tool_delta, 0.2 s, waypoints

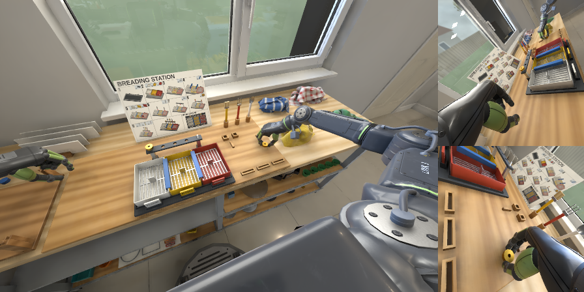R 234 540 494, 0 100 0, -91 0 42, 23, tips 15 28 124, 24 66 125, 6 66 125, -10 40 65, -22 39 58. L -476 388 236, 14 97 21, -55 25 -80, 9, tips 15 -30 125, 16 -64 125, 6 -43 74, -10 -40 66, -21 -39 60. Base. Camera 1369, 0 75 66, 100 0 0

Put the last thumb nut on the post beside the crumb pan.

R500500498500500499484t501516495i499492498m500492497r500500497l501500498 L500500500500500500499i500500500m500500499r500500500l500500500 B500500500
